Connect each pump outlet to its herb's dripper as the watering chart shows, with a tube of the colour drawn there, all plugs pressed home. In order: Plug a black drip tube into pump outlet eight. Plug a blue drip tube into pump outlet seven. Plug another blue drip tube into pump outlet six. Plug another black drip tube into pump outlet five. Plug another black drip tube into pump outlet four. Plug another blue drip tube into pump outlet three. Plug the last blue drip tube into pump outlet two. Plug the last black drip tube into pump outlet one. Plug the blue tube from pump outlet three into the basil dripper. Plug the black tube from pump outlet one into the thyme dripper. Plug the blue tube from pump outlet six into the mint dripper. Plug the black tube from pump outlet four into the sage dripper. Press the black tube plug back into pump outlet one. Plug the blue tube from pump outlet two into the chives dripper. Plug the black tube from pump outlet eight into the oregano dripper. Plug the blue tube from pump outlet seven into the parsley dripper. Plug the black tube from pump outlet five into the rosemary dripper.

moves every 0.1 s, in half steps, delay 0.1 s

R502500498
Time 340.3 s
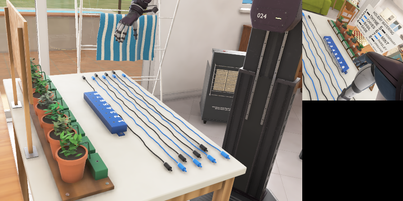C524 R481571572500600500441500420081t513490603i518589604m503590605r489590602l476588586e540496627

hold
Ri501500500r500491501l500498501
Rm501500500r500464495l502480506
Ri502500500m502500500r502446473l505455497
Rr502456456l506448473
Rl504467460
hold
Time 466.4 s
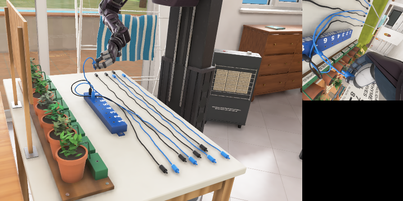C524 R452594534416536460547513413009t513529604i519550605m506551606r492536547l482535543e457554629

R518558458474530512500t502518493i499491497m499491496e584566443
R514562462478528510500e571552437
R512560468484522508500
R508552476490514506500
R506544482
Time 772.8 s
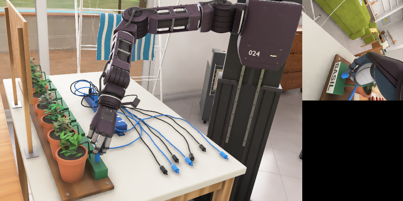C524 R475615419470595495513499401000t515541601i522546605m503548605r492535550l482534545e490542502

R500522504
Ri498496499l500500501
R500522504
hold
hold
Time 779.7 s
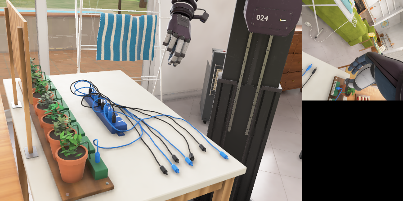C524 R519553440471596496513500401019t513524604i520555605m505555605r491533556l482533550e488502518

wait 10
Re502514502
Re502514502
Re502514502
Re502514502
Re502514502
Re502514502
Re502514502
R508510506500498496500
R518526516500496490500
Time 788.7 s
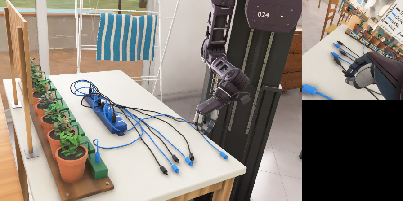C524 R556618464498599485404494471010t512528604i520550605m505550605r492535548l482535543e570571545

Rt500506499i500497499m500497499
R502500496t500504499i500498499m500498499r500500501l501500501
R508504492500498500500l501499502
R518508488500496500500r500499502
R530512482500494500500t500504499i499499500m500498499r500499502l500499502
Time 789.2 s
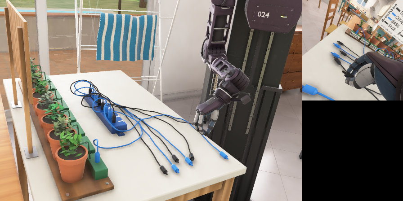C524 R556618463498599485405494471011t512527605i520550605m505550605r492536548l482535544e571571544

R536516476500492500500e496508480
R540518472498490500500t500505499i499498499e494510476
R540518472500490500500e502508476
R544518472500490500500e510508474
R544520474500490500500m500497499e502508472
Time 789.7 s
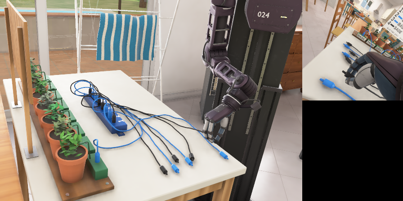C524 R566623457499599485407494463011t512527605i519550605m505550605r492535550l482534546e572573538

R538522476500490498500t501506498i500497499e500506476
R528522480500492498500t501507498m500496498r500501499l500501499
R516522488
R508520494t501508498i500496499m500495498e512500496
R502516498t501510497i499495499r500500498l500500499
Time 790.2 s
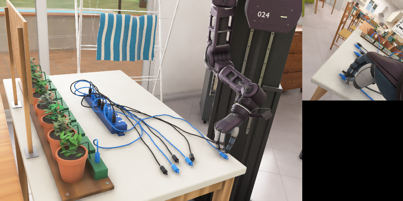C524 R573628452501599484410494458010t512527604i520550605m505550605r492535550l482534545e573574533

R502510500
R502508500r499501498l500501499
Rt501510497i499495498m500495498l500501499
Ri499494498
hold
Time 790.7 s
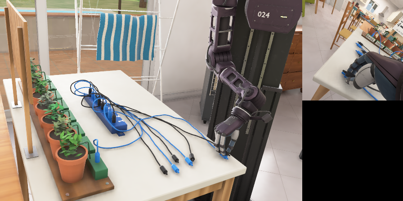C524 R573630452501599484410494458009t512528604i519549605m506549605r491536547l481535543e574574533

hold
Ri500495498
R500494500
R500486500t501508498
R500472500t501507498i499496499m499496498e490500504
R502462500t500506498i499497499e488500504
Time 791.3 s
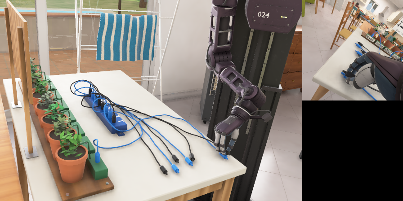C524 R573628452501599484410494458009t512527604i520549605m506549605r491536547l481535543e574574534

R502454498t501506499m499497499r500499501
R502454498l501499501
R502470498t501508498
hold
R500498500t501506499
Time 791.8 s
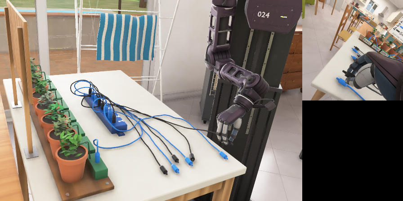C524 R573619452501599484410494458010t512527605i520549605m505549605r491535548l482535544e573574535

Rt501504499i500498500r500500501
Rm500498499l500500501
Rr500500502
Rt500504499l500499502
R498486498498496504500t500507498i499496498m500496498r500499502
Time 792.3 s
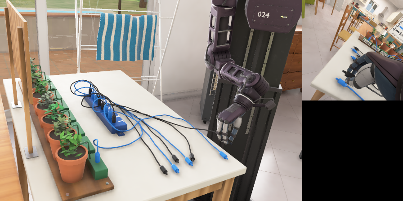C524 R573618453501599484410494458011t513527605i520550605m505550605r491535549l482534545e573574535

R492460498494490510500t501513496i498493497m500494497r500499500l501500500
R486434498488484516500t502517494i498492497m500492496r500500498l501501499e488494524
R482418498484478522500t503519493i498491497m499491496l501501498e492492532
R478414496482476528500t503524490i498489496m499489495e494490534
R474420494484476530500t504526488i498487494m499488494r500501498l500500498e490490530
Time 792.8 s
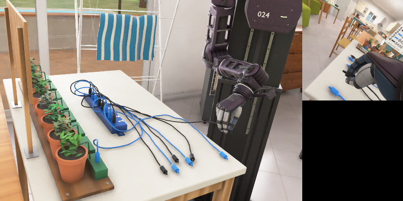C524 R570607452493597477415482450008t512528604i519549605m505549605r491535549l482534545e571573539

R470430492484478532500t504528486i498485493m499487493e482492526
R462440490486480536500t504527487l500501499e466494518
R456452490488484538500t503526488i498486494e452496512
R450462490490486538500t502515493i499493497m502495497e444496506
R446472490496486540500t503510495m502498500e454496508
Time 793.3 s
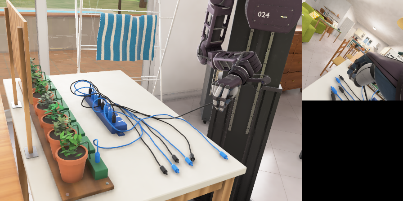C524 R560590450472589462435454440000t513541599i519545603m503540600r491536547l482535543e565571545

R446482488500488540500t500488505i501504502m501509505r500498508l501498507e470494510
R444490488504490540500m501509505e470494506
R446496488506490540500e458496500
R444498488510492540500r500500502e450496494
R456500492510494530500
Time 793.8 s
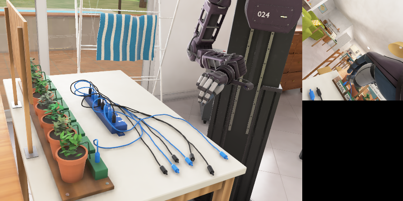C524 R544585447446573459463435433006t513531604i519549605m505549606r492534555l483533550e552570545

R478500494506498516500
hold
hold
hold
hold
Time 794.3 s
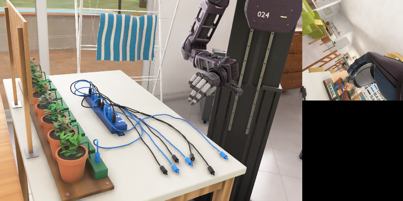C524 R539585447439569460471434430007t513530604i519549605m505549606r492534555l483533550e550570545

R500500498
hold
hold
hold
R476502496502498506500
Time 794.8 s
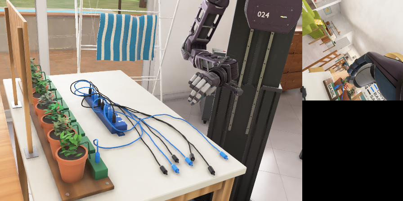C524 R539585447439569460471435430007t513530604i519549605m505549606r492534555l483533550e550570545

R446502494504496512500
R414504489508494518500
R398504485512492524500
R396502481514490530500e416468489
R406502481514490534500e422466487
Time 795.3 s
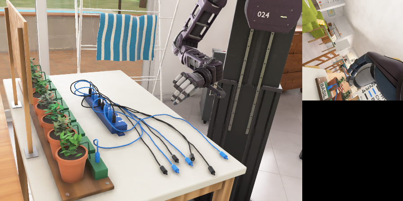C524 R524585445433563461482435426007t513530604i519549605m505549606r492534555l483533550e538566544

R418502485516490534500
R424502487518492534500
R430500489520492534500
R434502489520492534500
R436502491522492534500
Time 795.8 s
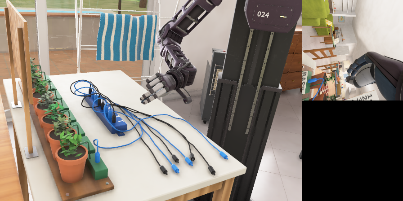C524 R500585441419546463508447416007t513530604i519549605m505549606r492534555l483533550e520557541

R434502493524494532500
R434506495526494530500
R432510495526494530500e458468484
R428520497526494528500
R422532497528494526500
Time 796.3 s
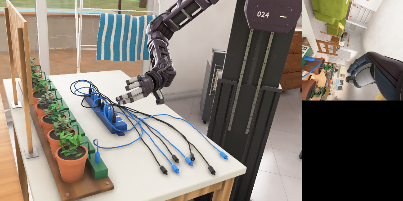C524 R484586440411531466524467409007t513530604i519549605m505549606r492534555l483533550e512551538

R422554499528494524500
R428572499528494522500
R446580500522494516500
R464572498514496510500
R480558498508498506500
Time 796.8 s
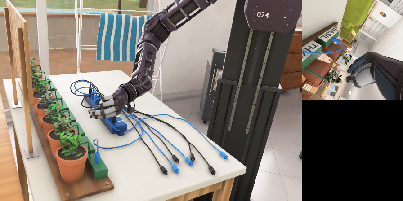C524 R465602440408519466533496406007t513530604i519549605m505549606r492534555l483533550e511553528

R490540498
R496520498
hold
hold
hold
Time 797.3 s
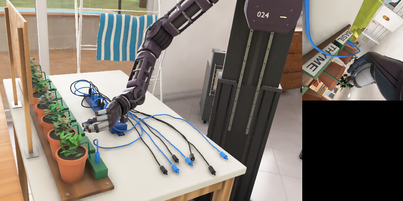C524 R462609440408518466534498406007t513530604i519549605m505549606r492534555l483533550e512555523

R502492500t500494500i501506500m500505500
R504486502m500506500
R518478506i500505500
R532474512500500498500i500502500
R532474514496500486500
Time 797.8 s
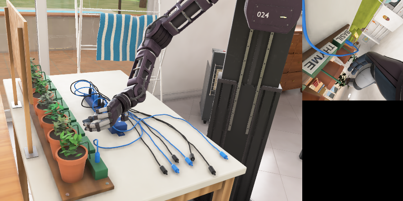C524 R464606441408519467534498406018t512524604i520555605m505555606r492534555l483533550e511554528

R526476512492500474500
R520478508490500466500
R516482506492500462500
R512482506492500460500
R508482506494500460500e474462514
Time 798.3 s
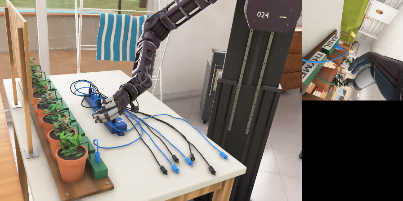C524 R470602443415539465531484406019t513524604i520555605m505555606r492534555l483533550e508548535

R508484508496502460500e472458510
R508484506498504460500
R506484506498508460500
R504482506500510460500
R506484508502510460500
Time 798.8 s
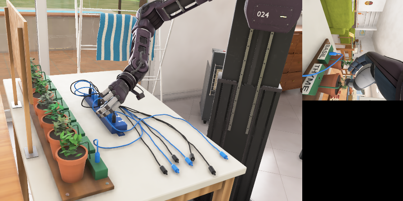C524 R472599445432565466520472406019t513524604i520555605m505555606r492534555l483533550e501537537

R506484508502512462500
R504484508502516464500
R502484508504520464500
R504484508504522466500
R504484508504524468500
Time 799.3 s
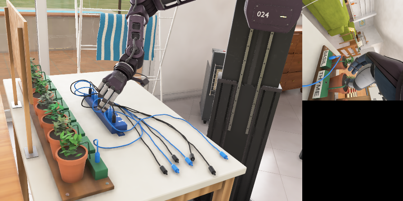C524 R473596448451583474500470404019t513524604i520555605m505555606r492534555l483533550e496527536

R504484508504528470500
R506486510504530472500
R506488512504532474500
R508490512502534476500
R508490514502534480500
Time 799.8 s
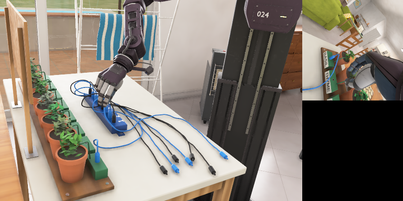C524 R474593451471595488467478408019t513524604i520555605m505555606r492534555l483533550e492517533

R512490514502536482500
R512492514500536482500
R512492514498536484500
R514494518498538486500
R518494518496538486500
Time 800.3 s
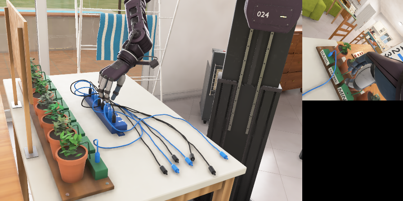C524 R477591454483598494440485422019t513524604i520555605m505555606r492534555l483533550e491516533

R522496520496538488500e500500500
R524498522494538488500
R528498526494538490500
R532498532492538490500
R536498542492538490500
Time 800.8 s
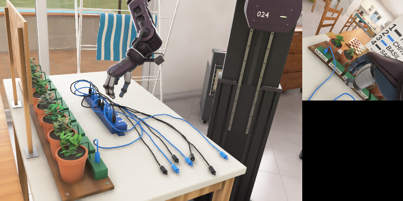C524 R483590461493599493414490450019t513524604i520555605m505555606r492534555l483533550e492516534

R538498550490536490500
R538498552492530492500
R534500548494524494500
R522500530496516498500
hold
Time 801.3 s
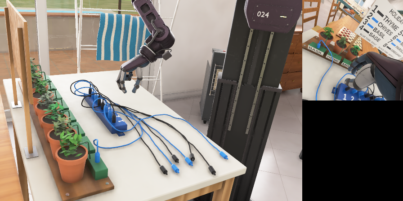C524 R491590472497599487404494473019t513524604i520555605m505555606r492534555l483533550e491510534

R504500500
hold
hold
B501504500
B503516499
